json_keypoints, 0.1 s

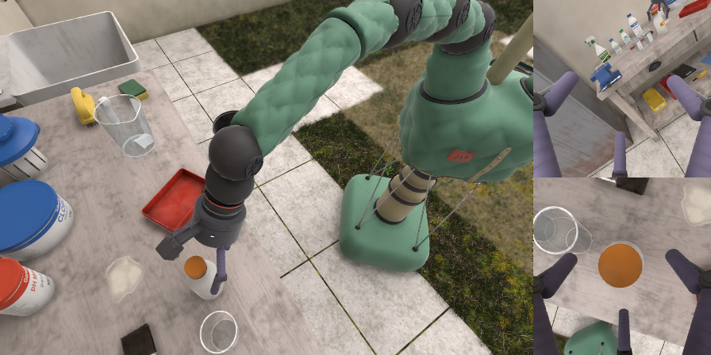R 696 -649 114, 44 -20 -88, 4 -97 24, 102. L 501 94 233, 53 -84 -7, -84 -52 -13, 102. Camera 806 -504 604, -55 -14 -82, -24 97 0
{"right": {"points": [643.8, -625.1, 219.0, 693.8, -589.9, 99.1, 698.3, -708.3, 128.3]}, "left": {"points": [436.9, 194.8, 241.7, 449.5, 61.9, 224.9, 552.3, 125.5, 241.0]}}

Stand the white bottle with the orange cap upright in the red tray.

{"right": {"points": [644.6, -626.0, 177.5, 695.5, -594.6, 58.9, 699.6, -705.1, 86.1]}, "left": {"points": [437.0, 194.7, 241.5, 449.5, 61.7, 224.9, 552.3, 125.4, 241.0]}}
